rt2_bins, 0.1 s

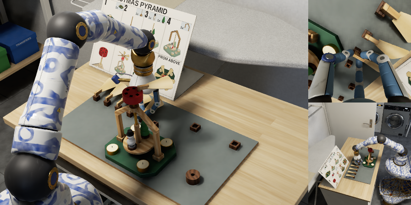R 574 27 41, -11 2 -99, 97 -20 -11, 15, tips 0 -25 147, 11 5 145, -9 4 145. Base. Camera -375 -594 959, 67 41 -61, 47 -88 -8

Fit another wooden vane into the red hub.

0 128 128 135 128 128 128 254 128 128 128 128 128 128 128 128 128 128 128 128
